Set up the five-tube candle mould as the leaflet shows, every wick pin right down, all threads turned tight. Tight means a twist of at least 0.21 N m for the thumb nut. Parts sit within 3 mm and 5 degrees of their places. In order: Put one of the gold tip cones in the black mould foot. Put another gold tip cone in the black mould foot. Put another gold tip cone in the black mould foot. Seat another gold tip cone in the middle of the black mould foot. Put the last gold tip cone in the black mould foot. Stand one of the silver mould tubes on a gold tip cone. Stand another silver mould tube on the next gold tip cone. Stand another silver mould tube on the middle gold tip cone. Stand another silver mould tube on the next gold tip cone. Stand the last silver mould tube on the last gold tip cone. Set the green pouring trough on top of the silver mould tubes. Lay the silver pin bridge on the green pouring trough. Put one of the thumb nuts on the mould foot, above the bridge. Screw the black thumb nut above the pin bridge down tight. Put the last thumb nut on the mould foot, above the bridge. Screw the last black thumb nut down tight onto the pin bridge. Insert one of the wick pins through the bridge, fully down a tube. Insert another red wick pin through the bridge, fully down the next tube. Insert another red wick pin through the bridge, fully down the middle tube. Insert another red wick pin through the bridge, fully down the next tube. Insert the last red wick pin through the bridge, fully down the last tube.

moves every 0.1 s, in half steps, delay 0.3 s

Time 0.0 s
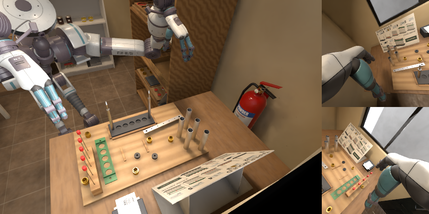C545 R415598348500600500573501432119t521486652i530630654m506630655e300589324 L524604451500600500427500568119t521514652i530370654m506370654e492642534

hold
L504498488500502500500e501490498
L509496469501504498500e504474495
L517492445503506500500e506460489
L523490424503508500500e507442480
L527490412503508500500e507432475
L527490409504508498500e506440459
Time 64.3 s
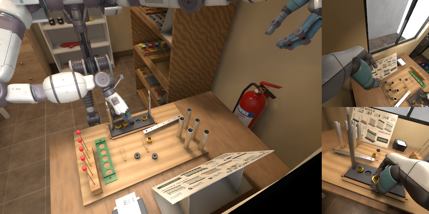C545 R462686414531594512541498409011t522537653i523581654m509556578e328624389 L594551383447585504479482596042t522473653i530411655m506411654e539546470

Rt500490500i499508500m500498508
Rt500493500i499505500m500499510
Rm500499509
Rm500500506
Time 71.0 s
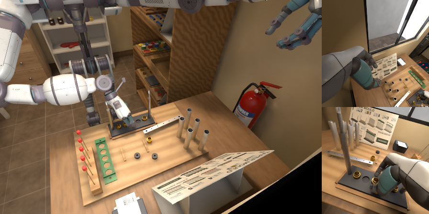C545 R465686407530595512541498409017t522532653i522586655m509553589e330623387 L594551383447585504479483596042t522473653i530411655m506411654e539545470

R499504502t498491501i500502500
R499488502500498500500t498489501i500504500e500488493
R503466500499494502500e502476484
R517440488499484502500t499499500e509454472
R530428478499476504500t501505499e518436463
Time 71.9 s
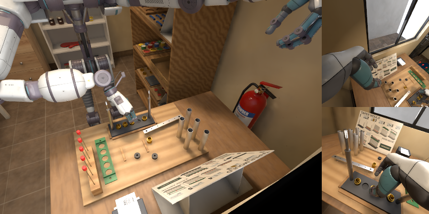C545 R469674404526595514552498415028t521524653i522589655m509555593e332614382 L594551383447585504479483596042t522473653i530411655m506411654e539545470

R546518430499470504500e532460484
R547530425498468503500e539464489
R544544433496466505500
R539548442496468505500
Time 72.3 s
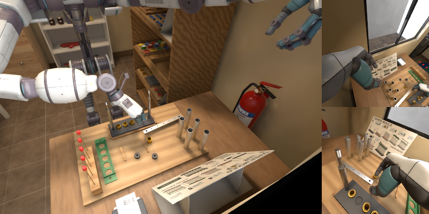C545 R480669393519597518570500429026t521526653i522589655m509555593e339601376 L594551383447585504479482596042t522473653i530411655m506411654e539546470

R530546458496474502500
R518538473497482500500
R506524489
R500508497498498499500
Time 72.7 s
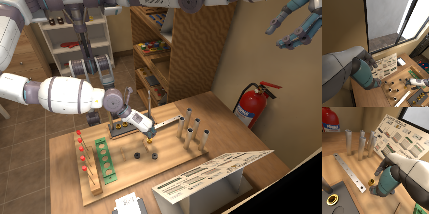C545 R489678380511598519585501447025t521526653i522589655m509555593e349594374 L594551383447585504479483596042t522473653i530411655m506411654e539545470

hold
R500500500
hold
hold
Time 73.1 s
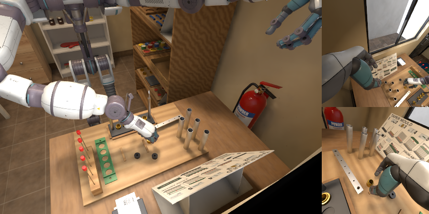C545 R490682377509598519588500452025t521526653i522589655m509555593e353594374 L594551383447585504479483596042t522473653i530411655m506411654e539545470

hold
R502502501
hold
hold
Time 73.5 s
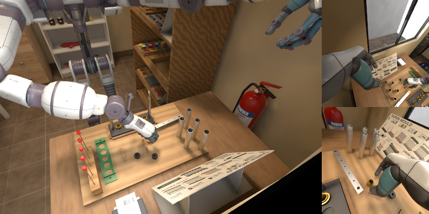C545 R490682377510598518588500452025t521526653i522589655m509555593e353594374 L594551383447585504479483596042t522473653i530411655m506411654e539545470

hold
R504508508503498500500
R507514518
R507522518e510510503
R504524508t500501500i500498500
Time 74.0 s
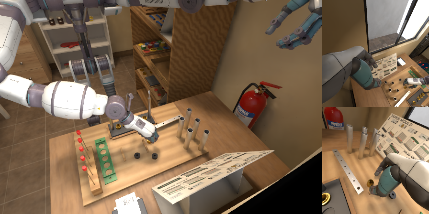C545 R491682378510598518588500452025t521526653i522589655m509555593e353595374 L594551383447585504479483596042t522473653i530411655m506411654e539545470

R502526501t500504500i500495500
R500524500
R499516502t500504500i500495500
Rt500504500i500495500
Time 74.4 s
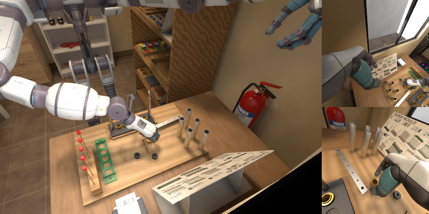C545 R492686380510598520588501453025t521526653i522589655m509555593e355597375 L594551383447585504479482596042t522473653i530411655m506411654e539546470

R500500500i501495500
Rt500504500i501495500
Rt500504500i501495500
Rt500504500i499500500
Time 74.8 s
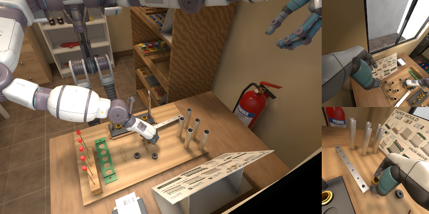C545 R492689380510598520588501453017t521531653i523583655m509555593e355599376 L594551383447585504479483596042t522473653i530411655m506411654e539546470

Rt500499500i500499500
Rt500504499i501494498m500500499
Rt501510498i502488497m500499496
Rt501514497i502486496
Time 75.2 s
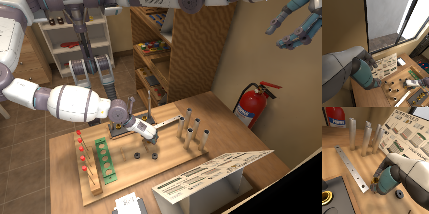C545 R492689380510598520588501453012t522535653i523579655m509555593e355599376 L594551383447585504479483596042t522473653i530411655m506411654e539546470

Rm500500496
Rt501514496i502487496m500500496
Rm500500496
Rm500500496
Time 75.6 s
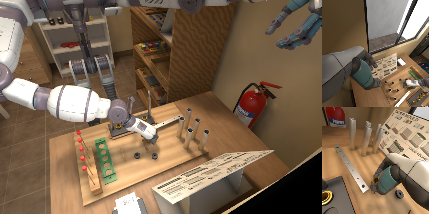C545 R492689380510598520588501453010t522535653i524577655m509554590e355599376 L594551383447585504479483596042t522473653i530411655m506411654e539546470

R500498500m500500496
hold
R498498499t502513497m500500496
hold
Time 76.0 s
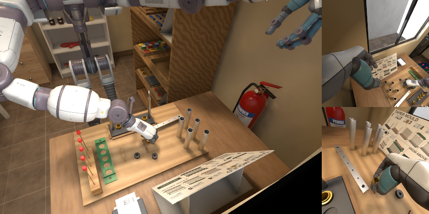C545 R492689380510598520588501453009t521536653i524577655m509554585e355599376 L594551383447585504479483596042t522473653i530411655m506411654e539546470

hold
Rm500501498
R502490501
R500472503500502500500
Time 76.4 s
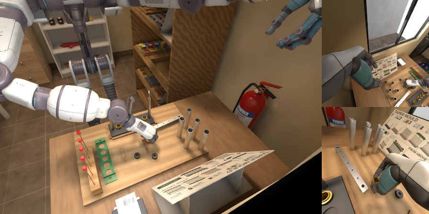C545 R491689380510598520588501453009t521536653i524577655m509554581e355599376 L594551383447585504479483596042t522473653i530411655m506411654e539546470

R493452512500504500500
R482440529500504500500e476474489
R472440549500504500500e470478490
R467448566500504500500e466488494
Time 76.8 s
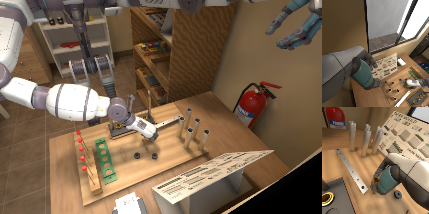C545 R492685381510598520588501452010t521536653i524577655m509555579e354598375 L594551383447585504479483596042t522473653i530411655m506411654e539546470

R462468579500506500500e467508500
R458488584499512502500e471528508
R455512582500520503500e473546515
R456528574502524501500e479558521
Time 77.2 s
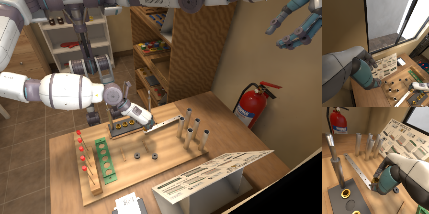C545 R486674392511598519586500449010t521536653i524577655m509555579e348594374 L594551383447585504479483596042t522473653i530411655m506411654e539545470

R463538558500524500500t503513497e485558523
R475538536500520500500
R488528516500512500500
R495516506
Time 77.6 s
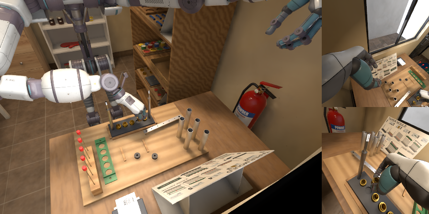C545 R476676408513598517578500437010t521536653i524577654m509555579e342603376 L594551383447585504479483596042t522473653i530411655m506411654e539545470

hold
hold
hold
R502508497500500503500
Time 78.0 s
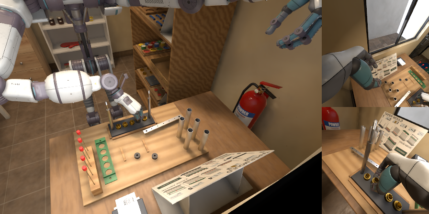C545 R474681412515598516573500431010t522536653i524577655m509555579e340610380 L594551383447585504479483596042t522473653i530411655m506411654e539545470

R504516495502500504500
R504518498
R502516501
R500516500
R500514500
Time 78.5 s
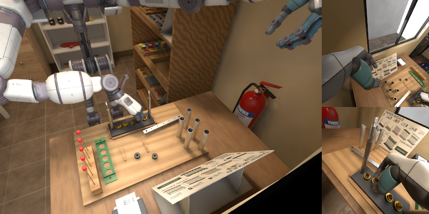C545 R474683411513598516573502431010t522536653i524577655m509555579e341611380 L594551383447585504479483596042t522473653i530411655m506411654e539545470

R500508500
hold
hold
Rt502510498i501490498
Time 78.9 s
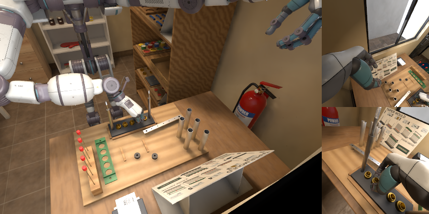C545 R475686411513598517573502432010t522536653i524577655m509555579e341613381 L594551383447585504479483596042t522473653i530411655m506411654e539545470

Rt501503499i501497499
Rt500499500i500501500
hold
R500502500i500501500
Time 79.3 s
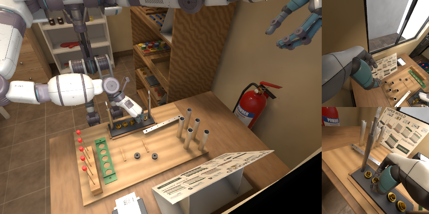C545 R475686411513598517573502432010t522536653i524577655m509555579e341613381 L594551383447585504479483596042t522473653i530411655m506411654e539545470

Rt500499500i500501500
Rt500497500i499503500
Rt500495500i499505500
Rt500494500i499506500
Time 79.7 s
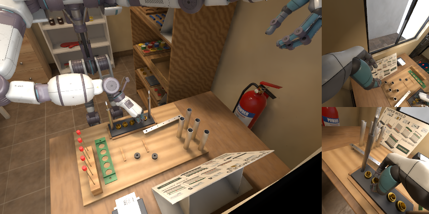C545 R475686411513598517573502432012t522534653i524578655m509555579e341613381 L594551383447585504479483596042t522473653i530411655m506411654e539545470

Rt500495500
Ri500504500
hold
hold
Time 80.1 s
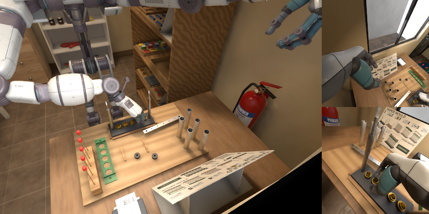C545 R475687411513598517573502432017t522531653i523582654m509555579e341613381 L594551383447585504479483596042t522473653i530411655m506411654e539545470

Rt499501500i499502500m499499514
Rt500507499i500496499m500499512
R500498500t500509499i500493499m500500507
R500482500499498502500t500503500i500498500m500500501e504482491
R504458498499494502500t500491501i499510501m500500502e508466483
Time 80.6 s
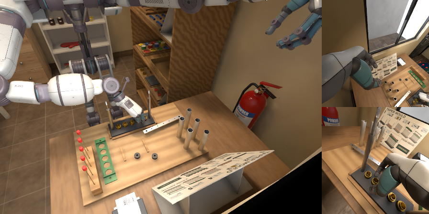C545 R475687411513598517573502431021t522528653i523585654m509555581e341613381 L594551383447585504479483596042t522473653i530411655m506411654e539545470

R515432497496484502500t499483501i498517501e517446475
R528416496495476504500i499515501m500500503e529432472
R548412494495474504500i499508500e546424472
R561414489496476505500e557424478
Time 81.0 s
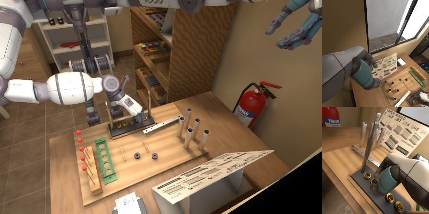C545 R475682411512598516574502433016t522532653i523583654m509554590e342609379 L594551383447585504479483596042t522473653i530411655m506411654e539545470

R569420490496474505500e563426483
R573420488495474504500e565426487
R573422488493472502500e564428491
R573422488493470502500e564430496
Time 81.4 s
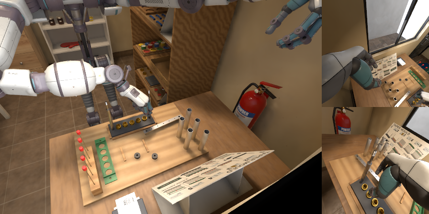C545 R483665410507599514585501447037t521518653i521598655m509554593e351595374 L594551383447585504479483596042t522473653i530411655m506411654e539545470

R574424486493470502500e564434501
R578428487493470500500e567442508
R584436489493472500500
R590444491494476501500
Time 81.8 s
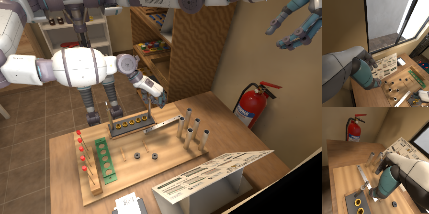C545 R498649407502599510594502466038t521518653i521598654m509554593e365579372 L594551383447585504479483596042t522473653i530411655m506411654e539546470

R593452493496478499500
R596458493494480498500
R593464493494482498500e584484539
R588466494496486499500e580486541
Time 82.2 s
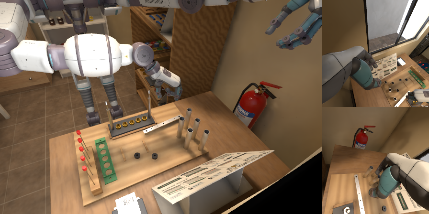C545 R516635404499600506599501486038t521518653i521598654m509554593e381568375 L594551383447585504479483596042t522473653i530411655m506411654e539545470

R569476495496488499500e562492535
R547492498497492498500
R524498498
hold
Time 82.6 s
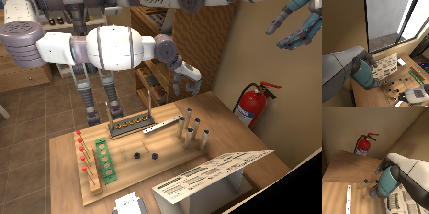C545 R536626402499600502600501499038t521518653i521598654m509554593e398565383 L594551383447585504479483596042t522473653i530411655m506411654e539545470

R498500499498500499500
hold
hold
Rt501496501i501505501m499500505
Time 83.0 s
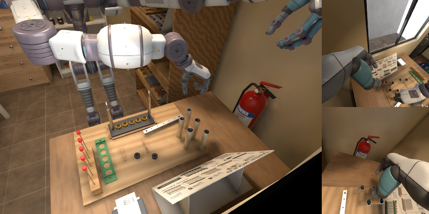C545 R543625402500600501600500503038t521518653i521598654m509554593e404565387 L594551383447585504479483596042t522473653i530411655m506411654e539546470

Rt500487502i504513502m499503525
Rt500477500i506525500m498528550
R498500499t501475498i508522499m500567553
Rt501481497i507513499m501564534
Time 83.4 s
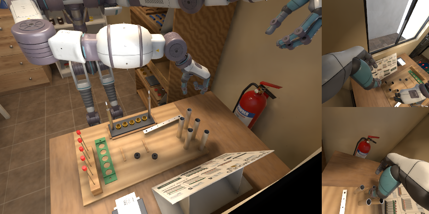C545 R543625402500600501600500503039t521517653i521599655m509554594e404565387 L594551383447585504479483596042t522473653i530411655m506411654e539546470

Ri506508498m503547510
Rm502521500
Ri502503499
hold
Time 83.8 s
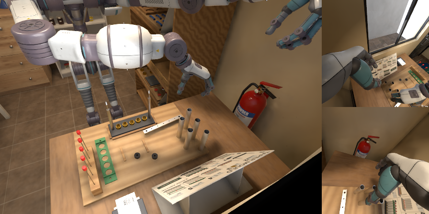C545 R542625402500600501600500503107t522490653i530625655m507610654e404566386 L594551383447585504479483596042t522473653i530411655m506411654e539546470

hold
hold
hold
hold
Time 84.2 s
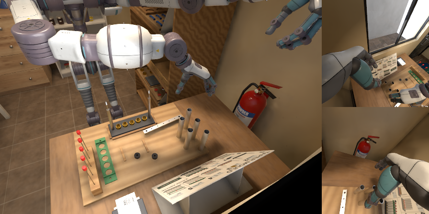C545 R542625402500600501600500503119t522486652i533627655m509630654e404566386 L594551383447585504479483596042t522473653i530411655m506411654e539546470

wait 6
R499496502
R498494503t500507501i500499500m500498500
R495494506t500510501i500495500m500495500
R491498508500502500500t500512501i500493500m500491500
R489504511t499511500i501494499m500490500
R487508513500502500500t499511500m500489500
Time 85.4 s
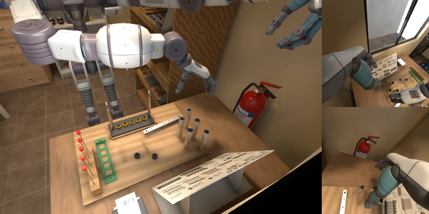C545 R542625402500600501600500503119t522488652i533627655m509630654e404565386 L594551383447585504479483596042t522473653i530411655m506411654e539546470

R490512510t500511500i500495499m500489500
R494514508t500511500i500493499m500489500
R496516505t500511500i500490500m500489500
R499518502t500511500i500489500m500489500
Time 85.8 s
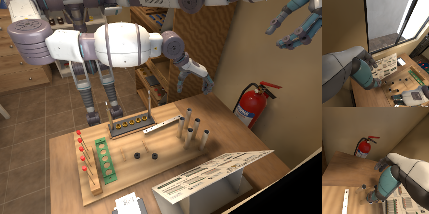C545 R540625404500600501600500502094t521503653i534617655m509619654e402565385 L594551383447585504479483596042t522473653i530411655m506411654e539545470

R501524498t500510500i500489500m500489500
R502528497t500509500i500489500m500489500e505510504
R504534495t500507500i500489500m500489500e505512504
R505536494t500501500i500494500m500495500
